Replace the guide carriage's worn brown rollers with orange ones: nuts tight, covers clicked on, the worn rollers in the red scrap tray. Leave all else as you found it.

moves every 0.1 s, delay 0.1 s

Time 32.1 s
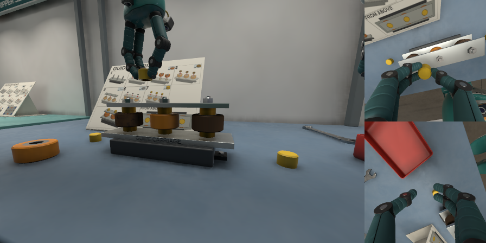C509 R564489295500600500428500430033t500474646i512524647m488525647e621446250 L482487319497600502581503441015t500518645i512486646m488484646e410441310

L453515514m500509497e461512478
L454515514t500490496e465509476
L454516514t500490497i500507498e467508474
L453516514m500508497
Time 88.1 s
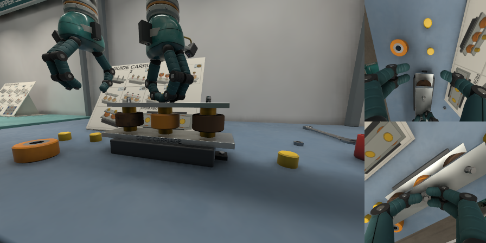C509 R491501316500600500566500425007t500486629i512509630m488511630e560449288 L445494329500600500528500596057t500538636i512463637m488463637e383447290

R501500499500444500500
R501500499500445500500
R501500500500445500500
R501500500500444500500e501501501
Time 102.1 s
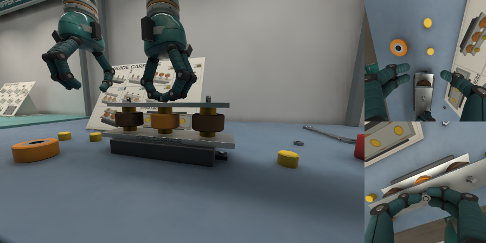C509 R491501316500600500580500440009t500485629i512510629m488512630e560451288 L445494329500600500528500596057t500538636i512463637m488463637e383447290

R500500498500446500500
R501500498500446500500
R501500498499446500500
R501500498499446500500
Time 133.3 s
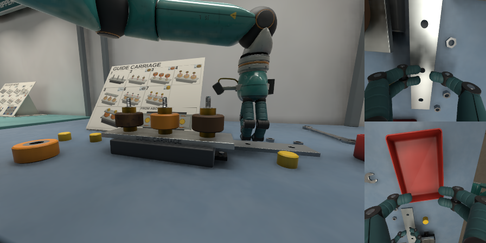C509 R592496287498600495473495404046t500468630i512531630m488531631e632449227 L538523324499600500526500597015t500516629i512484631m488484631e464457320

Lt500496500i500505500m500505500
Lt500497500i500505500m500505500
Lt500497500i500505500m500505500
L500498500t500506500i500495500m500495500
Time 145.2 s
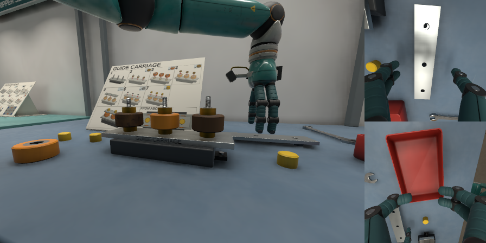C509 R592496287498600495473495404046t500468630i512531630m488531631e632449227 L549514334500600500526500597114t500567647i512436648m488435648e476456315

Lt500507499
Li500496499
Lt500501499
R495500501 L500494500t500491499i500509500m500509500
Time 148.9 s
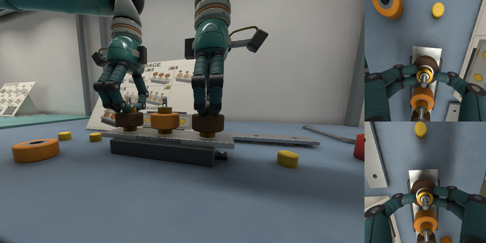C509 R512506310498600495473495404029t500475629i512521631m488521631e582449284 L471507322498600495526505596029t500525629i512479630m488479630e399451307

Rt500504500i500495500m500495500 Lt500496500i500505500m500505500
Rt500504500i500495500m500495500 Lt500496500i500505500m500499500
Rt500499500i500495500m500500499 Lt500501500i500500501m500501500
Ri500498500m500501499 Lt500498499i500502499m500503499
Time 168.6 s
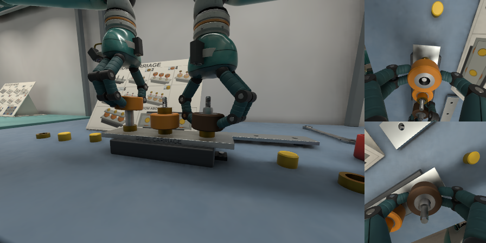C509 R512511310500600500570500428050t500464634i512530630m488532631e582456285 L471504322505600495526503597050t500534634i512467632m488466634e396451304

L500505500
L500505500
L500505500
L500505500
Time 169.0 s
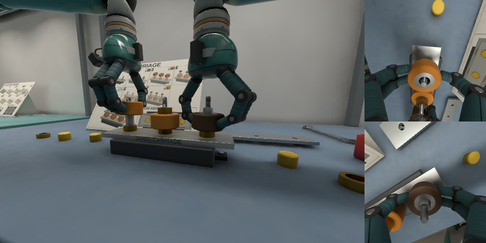C509 R512511310500600500570500428050t500464634i512530630m488532631e582456285 L471506322505600495526503597050t500534634i512467632m488466634e396451305

L500505500
L500505500m500509498
Rt500510498 L501505500
L501505500
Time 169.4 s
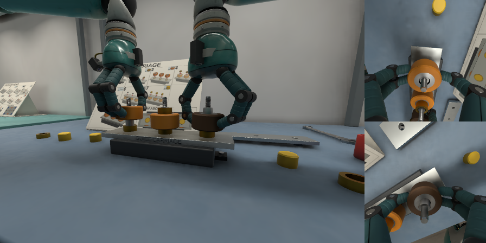C509 R512511310500600500570500428050t500464634i512530630m488532631e582456285 L470509322505600495526503597050t500534634i512467632m488466634e395452305

L501506500
L500506500
L500505500
L500505500
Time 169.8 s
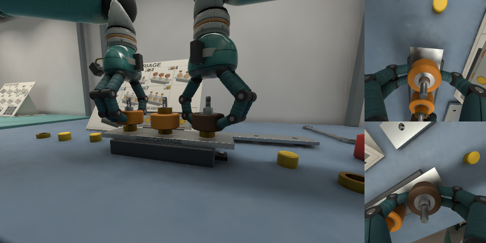C509 R512511310500600500570500428050t500464635i512530630m488532631e582456285 L471512322505600495526503597050t500534634i512467632m488466634e395453305

hold
hold
L501500500m500508498
L500497500t500496499i500503500m500504499
L500494500t500500501i500500501m500500501
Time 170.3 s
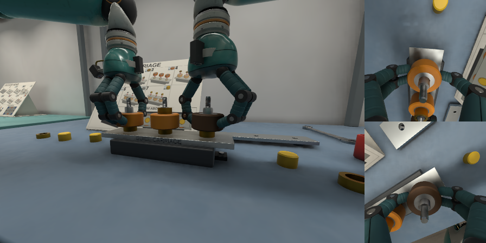C509 R512511310500600500570500428050t500464635i512530630m488532631e582456285 L471513322505600495526503597050t500534634i512467632m488466634e395454305

Ri500492497 L500494501t500502502i500498502m500498502
L500496501t500502504i500497504m500497505
L500494500t500504506i500498505m500499505
L500490500t500505506i500496508m500496507
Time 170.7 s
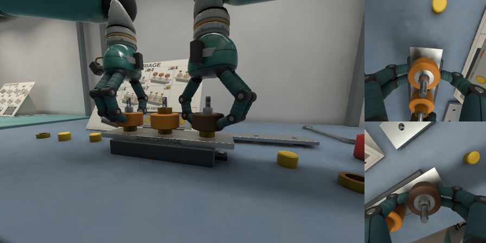C509 R512511310500600500570500428050t500463635i512529629m488532631e582456285 L471511322505600495526503597055t500536636i512464635m488463636e395453305

L500485500t500505504i500496506m500497504
L496483500
L481488505500500501500
L465496510
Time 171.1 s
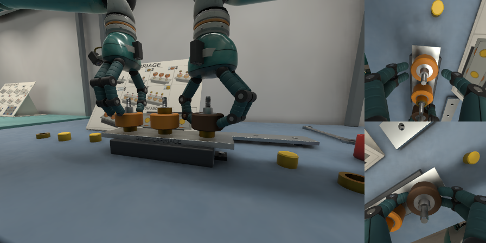C509 R512511310500600500570500428050t500463635i512529629m488532631e582456285 L470505322505600495526503597065t500541642i512460642m488459642e395451304

L456504513500500501500e475497475
L454509514500500502500
L454511514
L454512513
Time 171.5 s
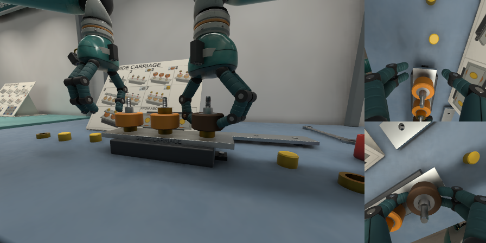C509 R512511310500600500570500428050t500463635i512529629m488532630e582456285 L455505327504600495526504597065t500542642i512459642m488459642e385451294

L454512513500500501500
L454511513500500502500
L454511514
L454512514500500502500
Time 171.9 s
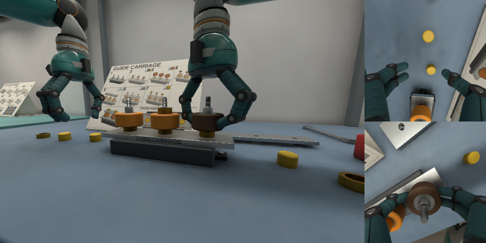C509 R512511310500600500570500428050t500463635i512529629m488531630e582456285 L435510332502600495526504597065t500542642i512459642m488459642e377451284

L454512513
L455512513
L457511513501500501500
L460510512501500502500
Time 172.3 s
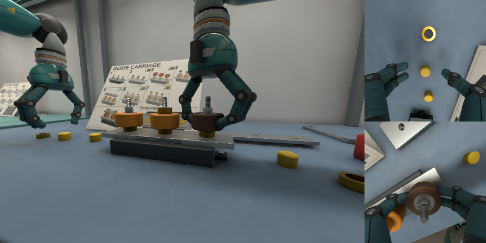C509 R512511310500600500570500428050t500463635i512529629m488531630e582456285 L412516339501600494526505596065t500542642i512459642m488459642e374451278

L469508509
L479505506
L490502503
hold
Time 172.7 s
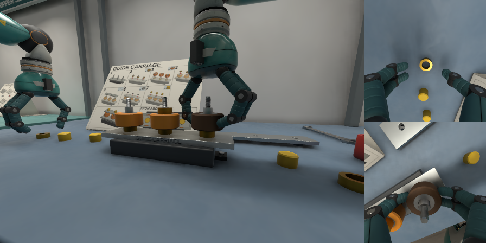C509 R512511310500600500570500428050t500463635i512529629m488532630e582456285 L399519343499600495526505596065t500542642i512459642m488459642e373451277

hold
L500500500
R499498500 L500501500t500498496i500504494m500504494
R499492500 L500508500t500493492i500505493m500505493
R499484500 L500514501t500491488m500505493
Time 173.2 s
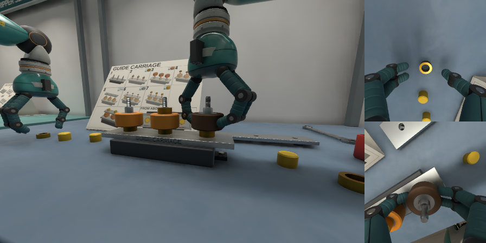C509 R512511310500600500570500428050t500463635i512529629m488532630e582456285 L398520343499600495526505596064t500541641i512460642m488460642e373451276

R500479500 L500513501t500497495i500504493m500504493
R500477500i500492497 L500508500i500504494m500505494
R499475500 Lt500502501i500504496
R499475501 Lt500500499i500502498
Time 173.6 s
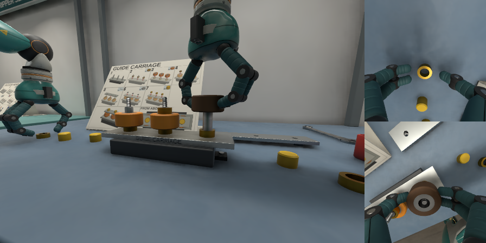C509 R512502310500600500570500428050t500463635i512529629m488531630e582452284 L398525343499600495526505596050t500535633i512468632m488468631e373452277

R500476501 Lt500498497
R503478499 Lt500497497
R514485495500496500500e511491493 Lt500499501i500502499m500502500
R526493491500491500500e524496489 L500500500t500500501i500501500m500500501
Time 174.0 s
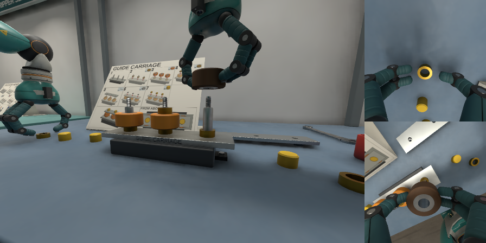C509 R513492310500600500570500429050t500463635i512529629m488531630e581446283 L398525343499600495526505596047t500533630i512469631m488469630e373452277

R537501487500491500500e536504485 Lt500499500i500501500m500501500
R544507484500493500500e541507481 Lt500498498i500499500m500499500
R547510483499493500500e544508476 Li500499500
R547511483499493500500 Lt500499499
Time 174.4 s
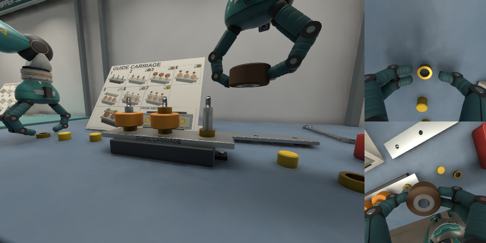C509 R530493304500600501579501438050t500463635i512529629m488531630e595447276 L398525343499600495526505596046t500532630i512470630m488470630e373452277

R547512483499492500500
R547511483500492500500
R547511484500492499500
R547511484499492499500
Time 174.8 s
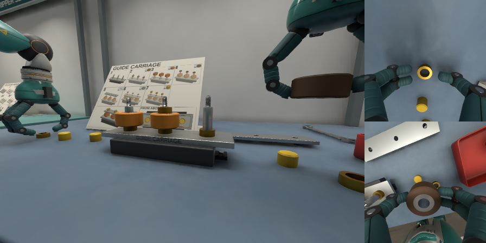C509 R551499297499600501585501448050t500463635i512529629m488531630e614452263 L398525343499600495526505596046t500532630i512469630m488469630e373452277

R546512483499492500500e529505458
R546512483500492500500e527501453
R547511483500491500500
R546511483499491500500
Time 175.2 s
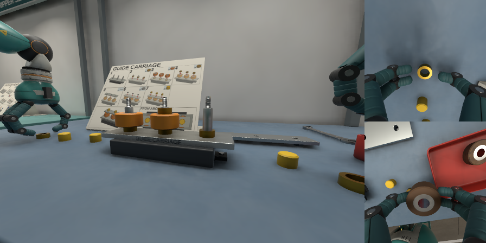C509 R569504290500600501591501458050t500463635i512529629m488531630e627454244 L398525343499600495526505596046t500532630i512469630m488469630e373452277

R544511484499492500500
R541510486500493500500
R532507489500494500500
R522504492500496499500
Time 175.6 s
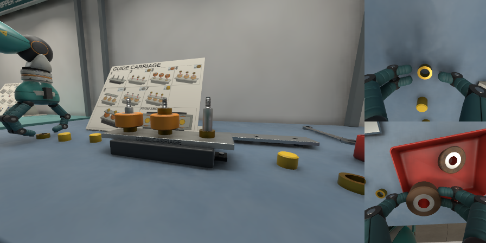C509 R590509283499600500595501470050t500463635i512529629m488531630e634455224 L398525343499600495526505596046t500532630i512469630m488469630e373452277

R511502496
hold
hold
hold
hold
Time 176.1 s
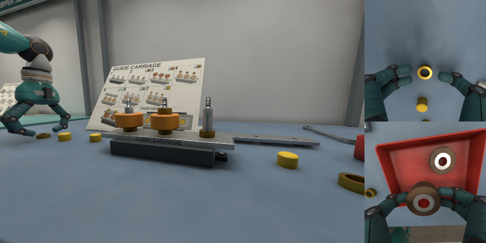C509 R594510281500600500596500472050t500463635i512529629m488531630e634454218 L398525343499600495526505596046t500532630i512469630m488469630e373452277

R499502499500503500500 L499506500t500494500i500504500m500504500
R497505498500505500500 L499511500t500493500i500505500m500505500
R497511498500506500500 L500508500
R498517498501505500500 Li500505500m500505500
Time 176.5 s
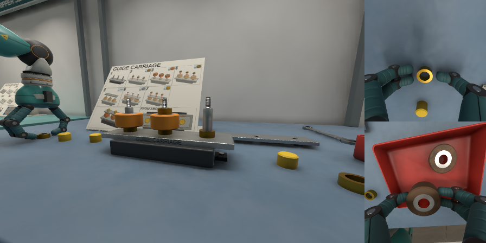C509 R594511281500600500595500469050t500463635i512529629m488531630e634454218 L398527343499600495526505596039t500528630i512471630m488471630e373452278

R499521498 Lt500498500i500505500m500505500
R499522499 Lm500505500
R499518500 Lt500498500i500505500m500505500
R500512500 Lt500497500i500505500m500505500
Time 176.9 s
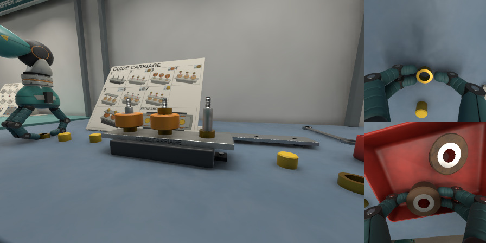C509 R593521280500600501594500465050t500463635i512529629m488531630e635456218 L398528343499600495526505596030t500524629i512477630m488478630e373452278

R500506500 Lt500497500m500505500
Lt500497500i500505500m500505500
Lt500497500i500505500m500505500
Lt500502500m500499500
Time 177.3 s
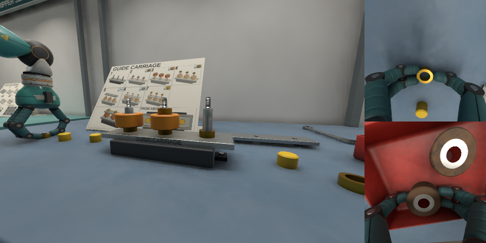C509 R593524280500600501594500465050t500463635i512529629m488531630e635457218 L398528343499600495526505596022t500522630i512482630m488482631e373452278

Lt500499499i500500499m500501499
Lt500495497i500502498m500504498
Lt500492496i500504497m500506497
Lt500494497i500503498m500504498
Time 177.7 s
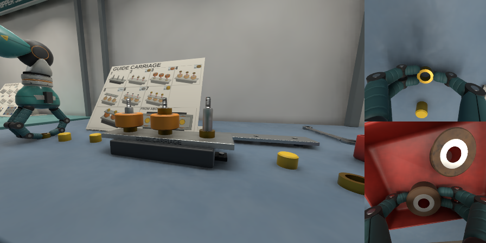C509 R593524280500600501594500465050t500463635i512529629m488531630e635457218 L398528343499600495526505596022t500522629i512483630m488483630e373452278

R500497500t500506499i500496498m500496499 L500498500t500494498i500505499m500506498
R500491500t500499500i500499500m500499500 L500494500
R500489500t500498502i500501500m500501501 L504487499
R500492500t500497503i500503502m500503503 L512479496t500494498i500505498
